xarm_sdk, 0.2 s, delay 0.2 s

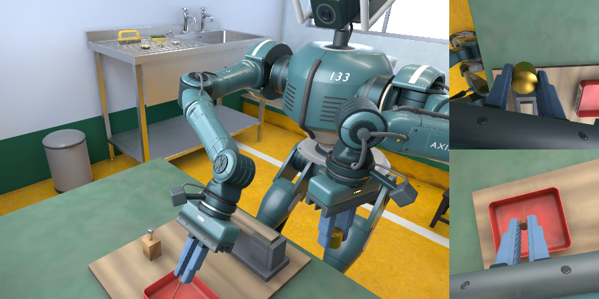R 607 76 94, 57 0 -82, -1 -100 -1, 10. L 418 249 182, 0 0 -100, 96 -28 0, 29. Base. Camera 851 422 563, -62 -64 -46, -72 69 2
right.set_servo_cartesian([607.2, 76.4, 94.0, -179.2, -34.7, -1.3])
right.set_gripper_position(81)
left.set_servo_cartesian([417.6, 249.2, 181.8, 179.9, -0.1, 73.9])
left.set_gripper_position(226)
base.move(0.0, 0.0, 0.0)

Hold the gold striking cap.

right.set_servo_cartesian([607.2, 76.6, 84.8, -179.1, -34.7, -1.3])
right.set_gripper_position(220)
left.set_servo_cartesian([417.5, 249.1, 182.2, 179.9, -0.1, 73.9])
left.set_gripper_position(1)
base.move(-0.1, 0.2, 0.0)
